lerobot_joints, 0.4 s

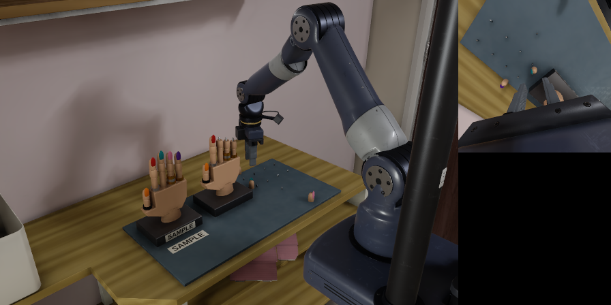R joints 7 50 76 0 54 108, 575 -60 119, 1 0 -100, -90 43 -1, 34. Torso joints 550. Base. Camera -308 746 745, 69 -56 -45, -64 -77 -3
{"j1.pos": 6.8, "j2.pos": 49.8, "j3.pos": 75.8, "j4.pos": 0.3, "j5.pos": 53.6, "j6.pos": 108.3, "grip.pos": 31, "t1.pos": 549.7, "forward.pos": 0.0, "left.pos": 0.0, "turn_left.pos": 0.0}

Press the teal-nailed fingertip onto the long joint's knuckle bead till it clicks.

{"j1.pos": 7.2, "j2.pos": 55.4, "j3.pos": 75.8, "j4.pos": 0.3, "j5.pos": 48.1, "j6.pos": 114.1, "grip.pos": 31, "t1.pos": 549.8, "forward.pos": -0.1, "left.pos": 0.2, "turn_left.pos": 0.0}
